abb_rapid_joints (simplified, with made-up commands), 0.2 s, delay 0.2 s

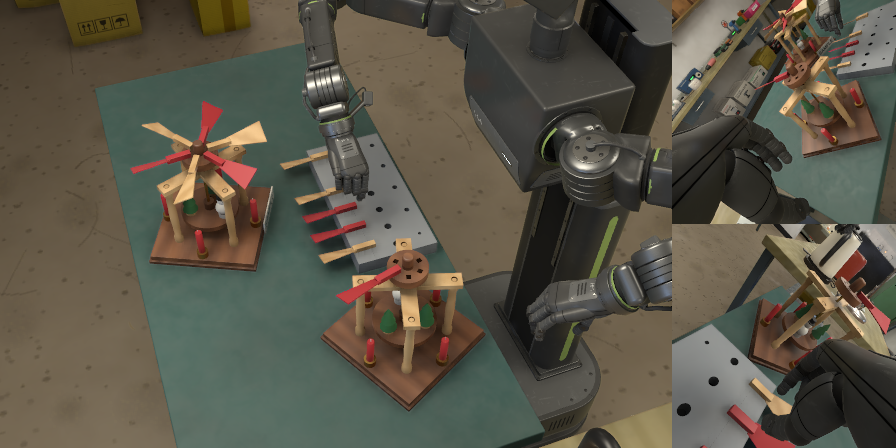R joints 95 47 -99 124 104 -48 -23, 376 -41 131, 0 2 -100, -6 100 2, 12, tips 13 22 105, 13 57 106, 5 36 62, -9 34 56, -18 33 50. L joints 72 137 -60 128 136 -68 -44, 236 423 262, 0 0 -100, -82 58 0, 36, tips 12 -15 104, 18 -63 105, 3 -64 105, -10 -64 102, -23 -66 92. Torso joints 663. Base. Camera 739 935 1233, -21 -62 -75, -94 33 -1
T_ROB_R: MoveAbsJ [94.8,47.3,-98.7,124.3,103.5,-48.0,-22.7], v10, fine, tool0;
T_ROB_R: g_MoveTo 12.1;
T_ROB_R: Set_thumb [12.5,22.1,104.8];
T_ROB_R: Set_index [12.9,57.5,105.6];
T_ROB_R: Set_middle [5.2,36.1,62.2];
T_ROB_R: Set_ring [-8.8,34.0,55.5];
T_ROB_R: Set_little [-18.2,33.0,50.2];
T_ROB_L: MoveAbsJ [72.1,137.2,-59.7,127.9,136.2,-67.5,-43.8], v10, fine, tool0;
T_ROB_L: g_MoveTo 35.8;
T_ROB_L: Set_thumb [12.2,-15.1,104.4];
T_ROB_L: Set_index [17.6,-63.2,105.2];
T_ROB_L: Set_middle [3.5,-63.9,104.8];
T_ROB_L: Set_ring [-10.4,-64.1,102.2];
T_ROB_L: Set_little [-23.3,-65.8,91.5];
Set_torso [662.5];
Set_base [0.0,0.0,0.0];

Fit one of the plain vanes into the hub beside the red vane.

T_ROB_R: MoveAbsJ [89.5,63.5,-103.1,127.6,102.3,-46.8,-35.1], v400, fine, tool0;
T_ROB_R: Set_thumb [12.4,22.2,104.8];
T_ROB_R: Set_index [13.1,58.0,105.3];
T_ROB_R: Set_middle [5.1,36.2,62.4];
T_ROB_R: Set_ring [-8.8,34.0,55.6];
T_ROB_R: Set_little [-17.4,33.2,49.4];
T_ROB_L: MoveAbsJ [72.0,137.1,-59.7,127.9,136.1,-67.4,-43.8], v10, fine, tool0;
T_ROB_L: g_MoveTo 35.9;
T_ROB_L: Set_thumb [12.0,-14.9,104.4];
T_ROB_L: Set_index [17.6,-62.9,105.3];
T_ROB_L: Set_middle [3.5,-63.8,104.8];
T_ROB_L: Set_ring [-10.5,-64.8,102.2];
